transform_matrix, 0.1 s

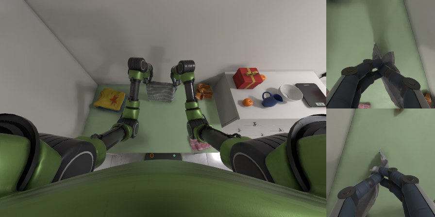R 624 -89 1016, 0 0 -100, -85 -53 0, 0, tips 0 -7 145, 12 5 147, -12 4 146. L 624 106 1035, 0 0 -100, 87 -50 0, 0, tips 0 3 146, 12 -5 147, -12 -1 146. Base. Head 0 64. Camera 97 0 1683, 43 0 -90, 0 -100 0
right matrix: 0.532 -0.847 0.000 0.624 -0.847 -0.532 0.001 -0.089 -0.001 -0.001 -1.000 1.016; gripper: 0.000; thumb: 0.000 -0.007 0.145; index: 0.012 0.005 0.147; middle: -0.012 0.004 0.146
left matrix: 0.496 0.868 0.004 0.624 0.868 -0.496 0.003 0.106 0.005 0.002 -1.000 1.035; gripper: 0.000; thumb: 0.000 0.003 0.146; index: 0.012 -0.005 0.147; middle: -0.012 -0.001 0.146
base: 0.000 0.000 0.000
head: 0.002 1.121

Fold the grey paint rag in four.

right matrix: 0.554 -0.833 -0.001 0.613 -0.833 -0.554 0.001 -0.078 -0.002 0.000 -1.000 1.002; thumb: 0.000 0.013 0.135; index: 0.012 -0.013 0.139; middle: -0.012 -0.010 0.139
left matrix: 0.496 0.868 0.004 0.612 0.868 -0.496 0.003 0.117 0.005 0.002 -1.000 1.023; thumb: 0.000 -0.016 0.134; index: 0.012 0.010 0.139; middle: -0.012 0.012 0.139
